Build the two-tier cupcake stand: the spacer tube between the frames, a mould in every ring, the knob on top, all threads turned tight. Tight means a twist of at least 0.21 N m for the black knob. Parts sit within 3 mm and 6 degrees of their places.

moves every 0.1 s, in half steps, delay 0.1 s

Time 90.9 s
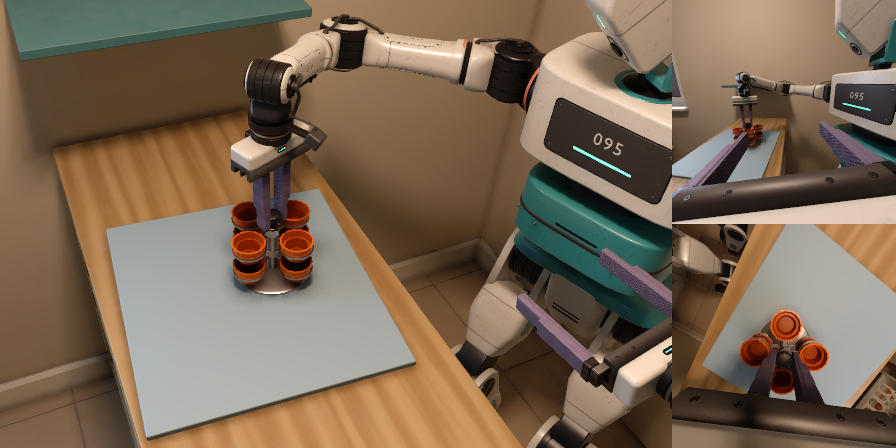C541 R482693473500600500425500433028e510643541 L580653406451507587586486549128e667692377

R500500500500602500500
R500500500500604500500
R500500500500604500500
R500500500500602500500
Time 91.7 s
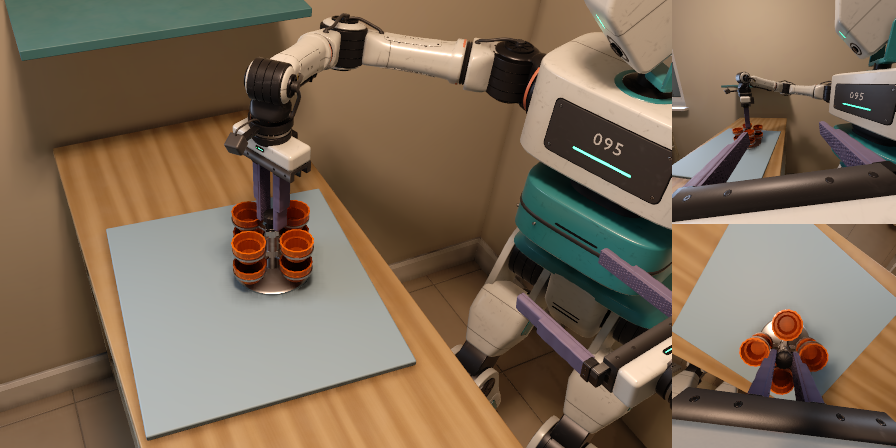C541 R482693473500600500432500573028e510643541 L580653406451507587586486549128e667692377

R500500500500602500500
R502500499500602500500
R502500499500604500500
R502500499500604500500
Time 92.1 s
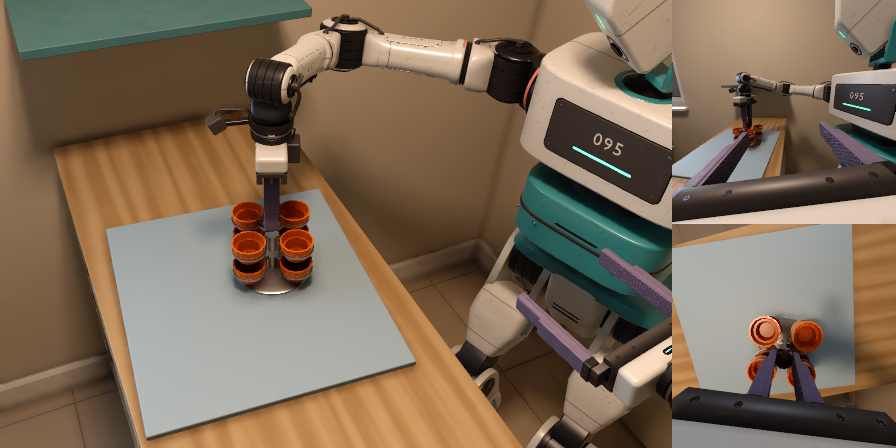C541 R482693473500600500512500599028e510643541 L580653406451507587586486549128e667692377

R502500499500602500500
R502500499499602498500
R502500499499602498500
R502500499500602500500e501494502
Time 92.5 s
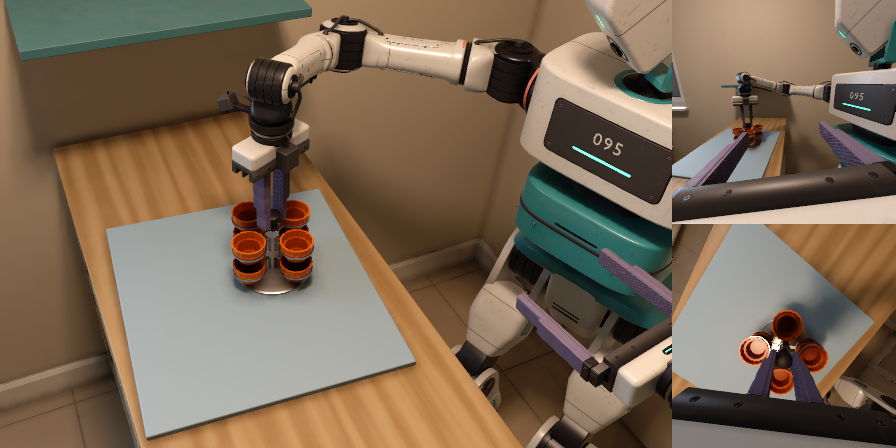C541 R482693473500600500578500563028e510644541 L580653406451507587586486549128e667692377

R502500499500604500500
R502500499499596498500
R501498497499560498500
R501498497500522500500
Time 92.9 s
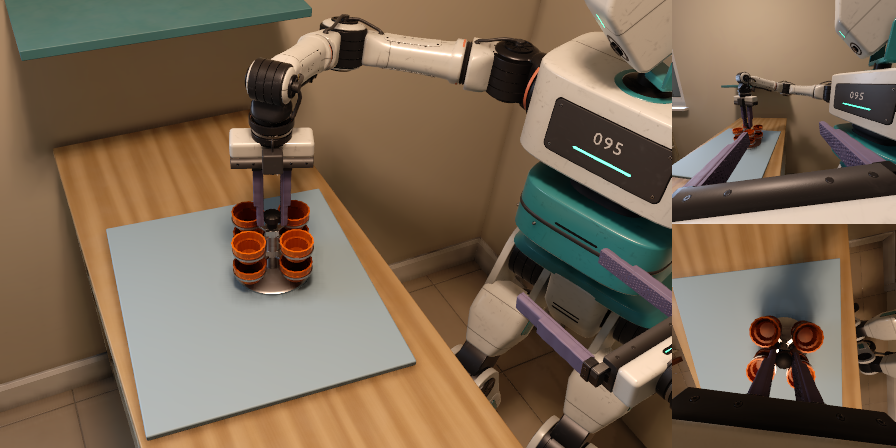C541 R482693473500600500600500497028e510643541 L580653406451507587586486549128e667692378

hold
hold
R499498498500498500510
R499498498500498500509
hold
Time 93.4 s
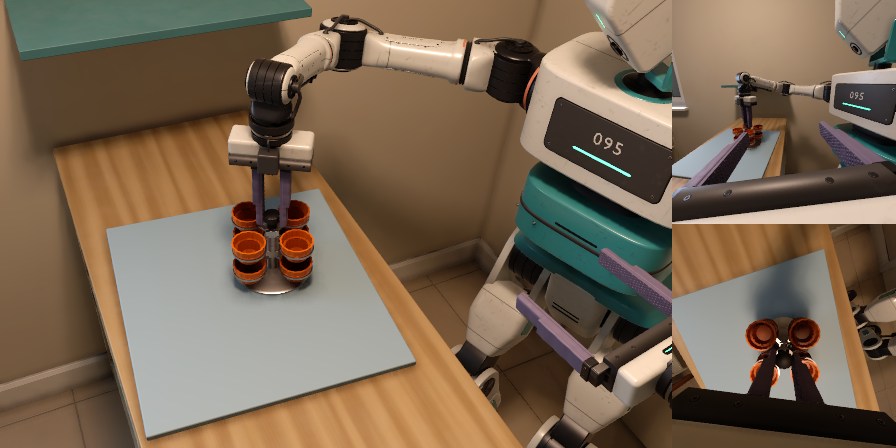C541 R482693473500600500600500493028e510643541 L580653406451507587586486549128e667692378

hold
R501500502500494500500
R501500502500458500500
R500500500500418500500
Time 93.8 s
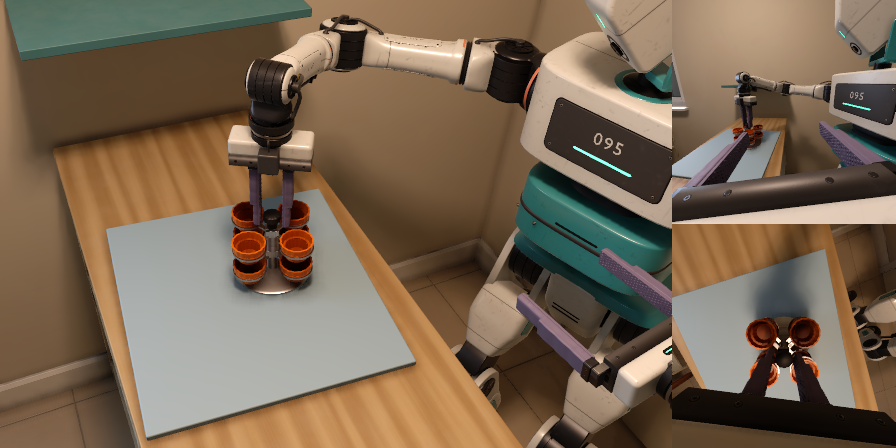C541 R482693473500600500600500494037e510643541 L580653406451507587586486549128e667692378

R500500500500400500500
R500500500500398500500
R498500501500396500500
R498502501500396500500
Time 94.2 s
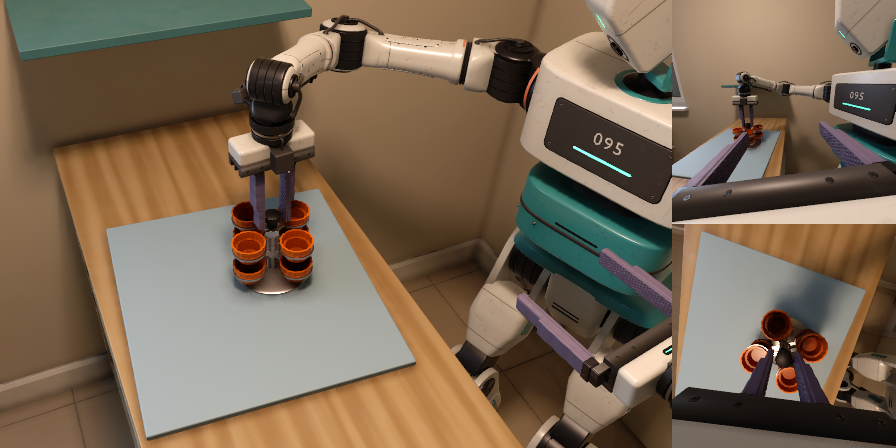C541 R482693473500600500575500566037e510644541 L580653406451507587586486549128e667692378

R500502500500398500500
R500500500500398500500e501494502
R500500500500396500500
R500500500500396500500
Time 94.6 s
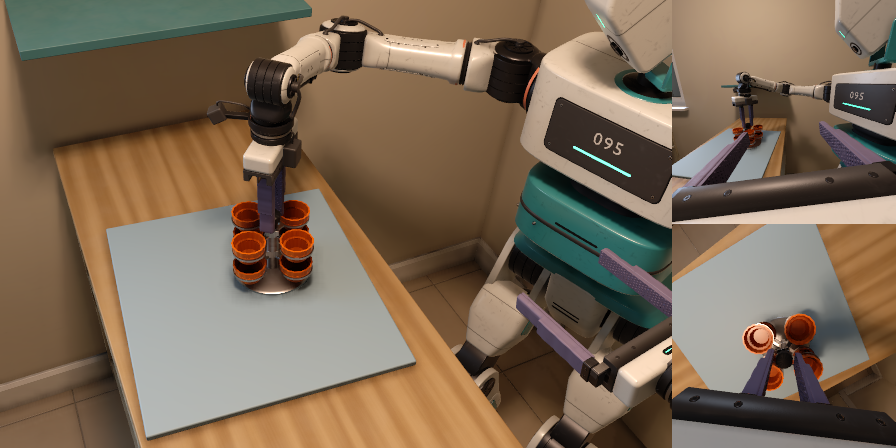C541 R482693473500600500507500600037e510643541 L580653406451507587586486549128e667692378

R500500500500398500500
R500500500500398500500
R500500500500398500500
R500500500500396500500
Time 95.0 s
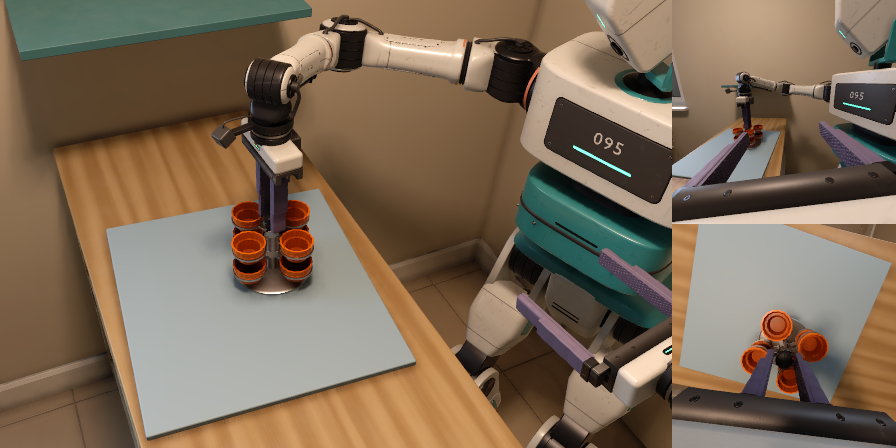C541 R482693473500600500435500576037e510644541 L580653406451507587586486549128e667692378

R500500500500396500500
R500500500500398500500
R500500500500398500500
R500500500500396500500e501494502
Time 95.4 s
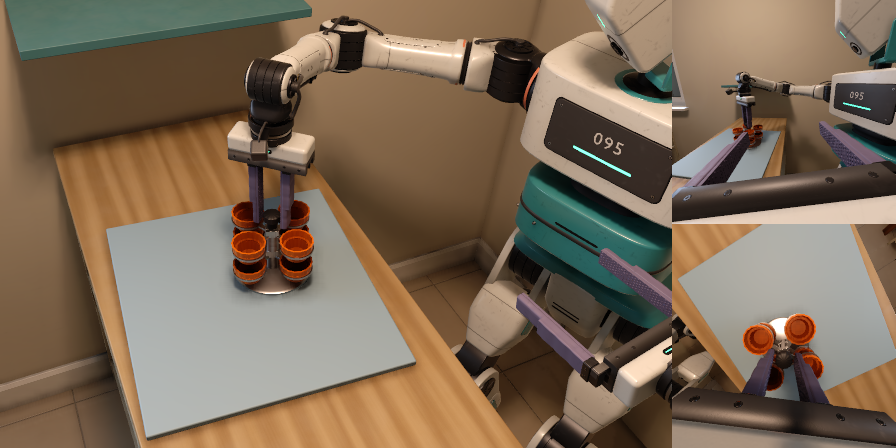C541 R482693473500600500402500519037e510644541 L580653406451507587586486549128e667692378

R500500500500396500500
R500500500500398500500
R500500500500398500500
R500500500500398500500
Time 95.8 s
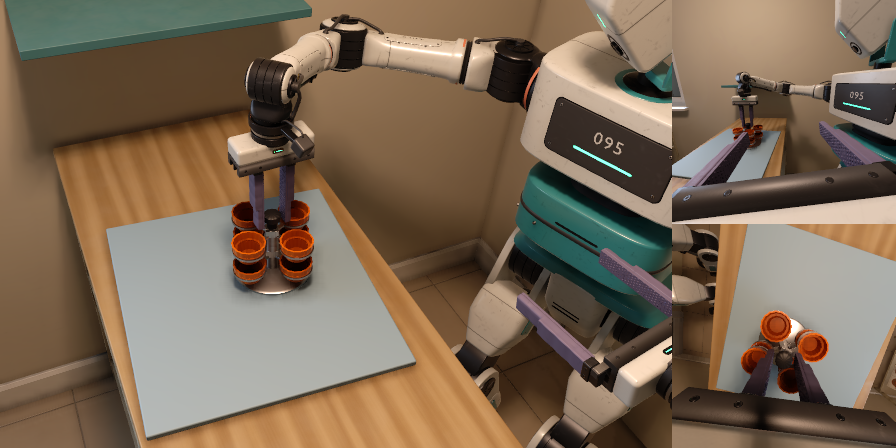C541 R482693473500600500423500437037e510643541 L580653406451507587586486549128e667692378

R500500500500396500500
R500500500500404500500
R500500500500440500500
hold
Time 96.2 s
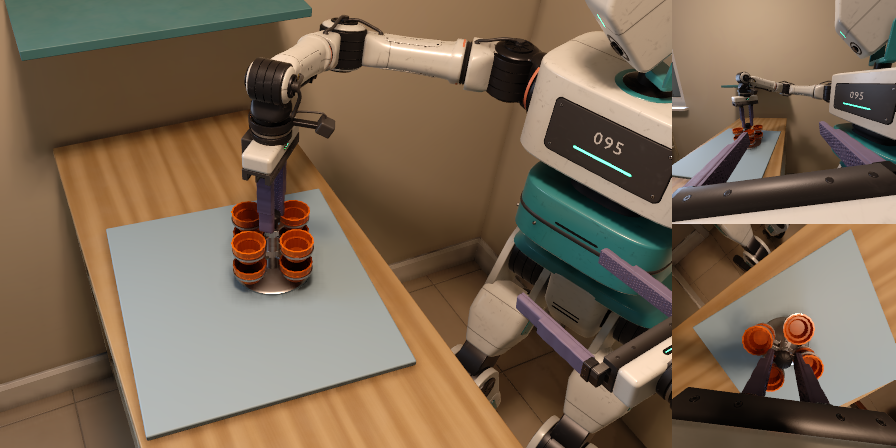C541 R482693473500600500483500401037e510644541 L580653406451507587586486549128e667692378

hold
R500500500500500500463
hold
hold
hold
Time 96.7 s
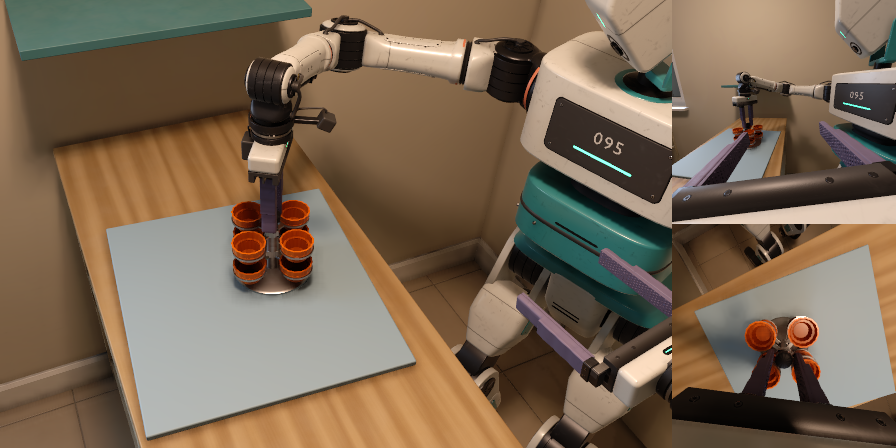C541 R482693473500600500487500401031e510644541 L580653406451507587586486549128e667692378

hold
hold
R500500500500508500500
R500500500500544500500
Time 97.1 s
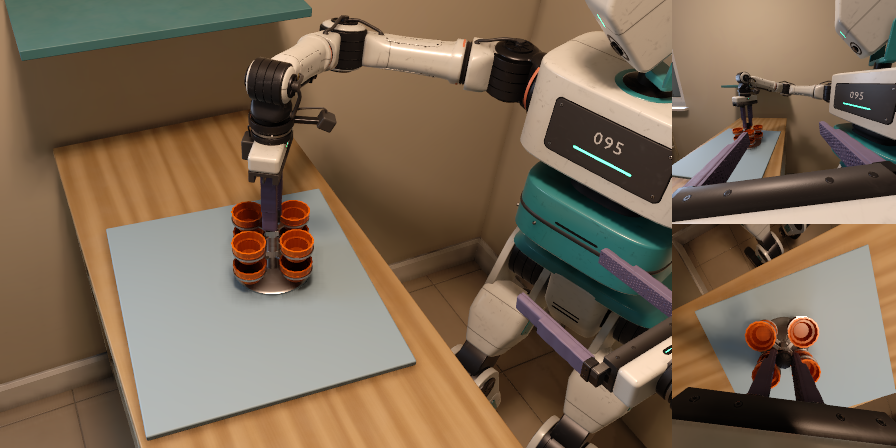C541 R482693473500600500485500401028e510644541 L580653406451507587586486549128e667692378

R500500500500582500500
R500500500500598500500e500494500 Le500502500
R500500500500602500500
R500500500500602500500
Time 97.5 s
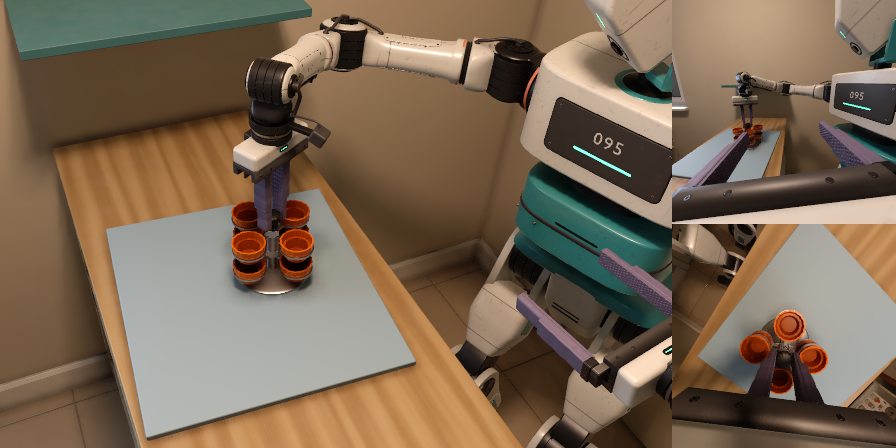C541 R482693473500600500426500433028e510643541 L580653406451507587586486549128e667692378

R500500500500602500500
R500500500500604500500
R500500500500604500500
R500500500500602500500
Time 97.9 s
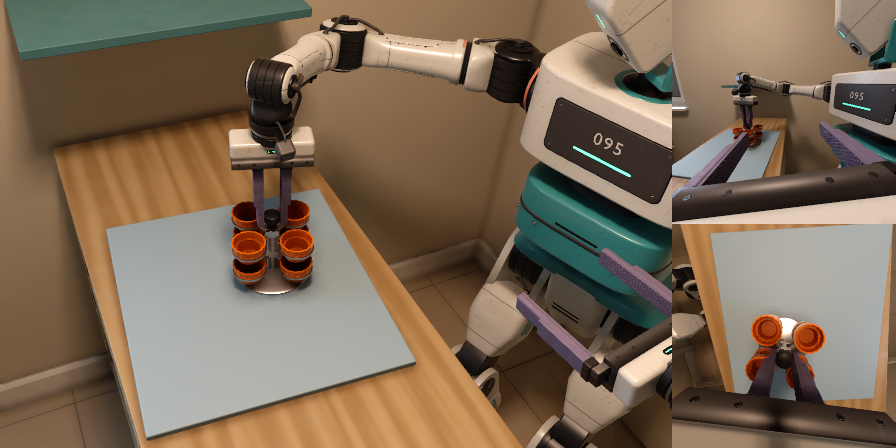C541 R482693473500600500400500494028e510644541 L580653406451507587586486549128e667692378

R500500500500602500500
R500500500500604500500e501494502
R500500500500604500500
R500500500500602500500
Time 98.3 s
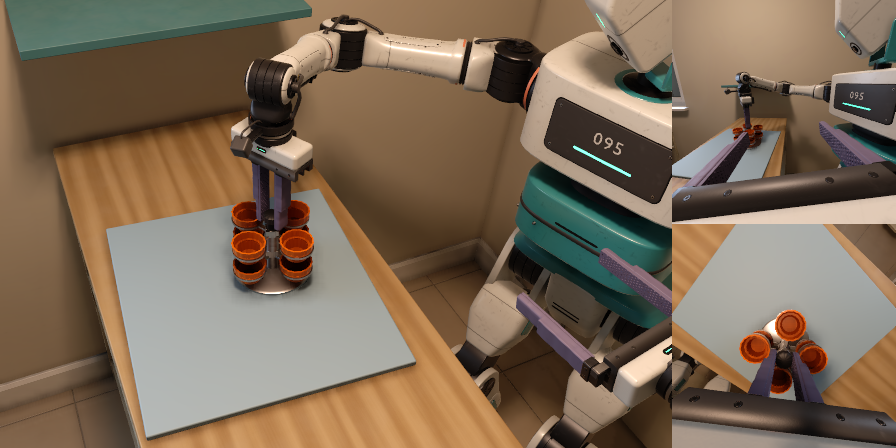C541 R482693473500600500431500572028e510643541 L580653406451507587586486549128e667692378

R500500500500602500500
R500500500500602500500
R500500500500604500500
R500500500500604500500
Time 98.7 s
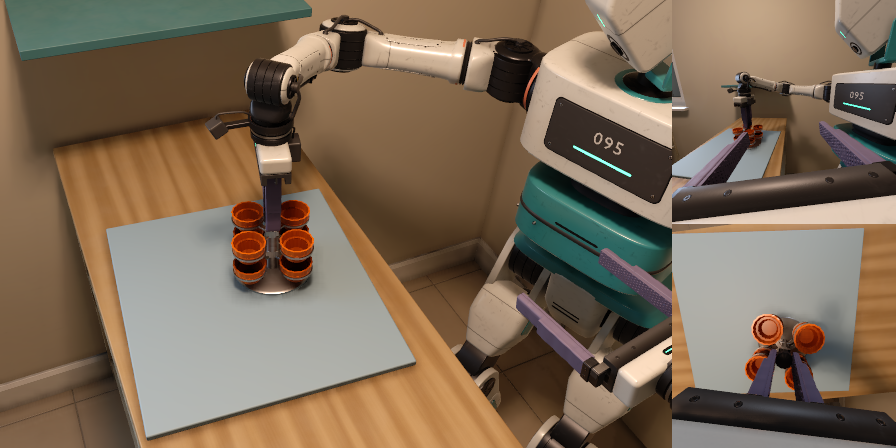C541 R482693473500600500501500600028e510644541 L580653406451507587586486549128e667692378

R500500500500602500500
R500500500500602500500e501496502
R500500500500604500500
R500498500500604500500
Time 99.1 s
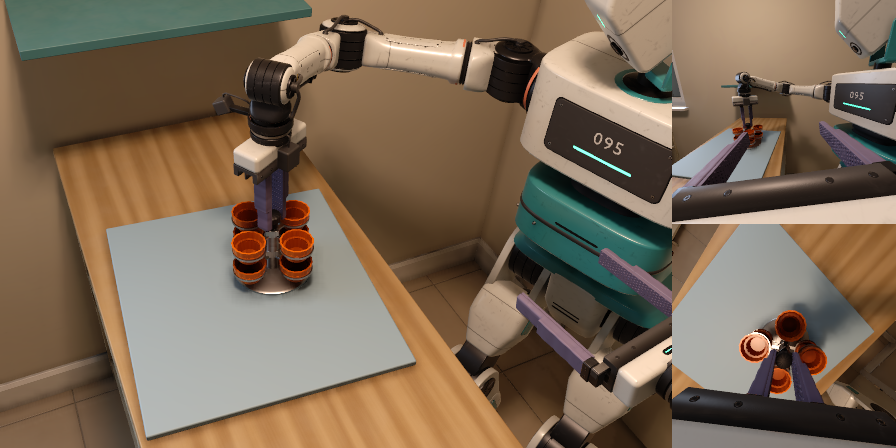C541 R482693473500600500571500571028e510643541 L580653406451507587586486549128e667692378

R500498500500602500500
R500498500500602500500
R500498500500596500500
R500498500500560500500
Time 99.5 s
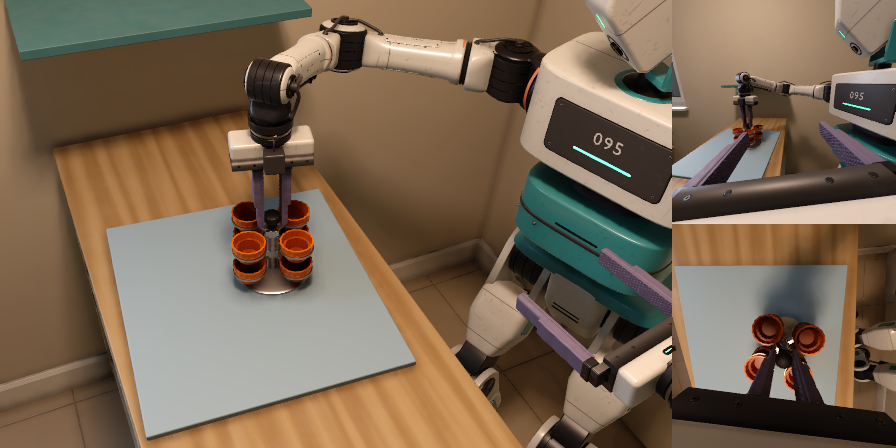C541 R482693473500600500600500503028e510644541 L580653406451507587586486549128e667692378

R500498500500522500500
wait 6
R500496500
hold
hold
R500496500500500500510
R500496500500500500509
